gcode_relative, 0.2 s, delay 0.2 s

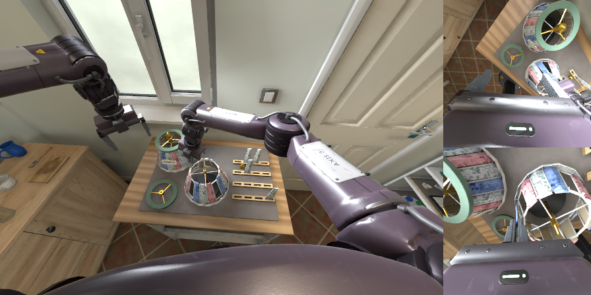R 543 95 219, 4 20 -98, -53 -82 -19, 4. L 533 283 400, 0 0 -100, 49 -87 0, 110. Base. Camera 134 -6 810, 62 -7 -78, -11 -99 0

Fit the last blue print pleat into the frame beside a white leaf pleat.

T1 G91 G1 X2.9 Y-0.1 Z-4.0 A0.4 B0.0 C0.0 S0.0
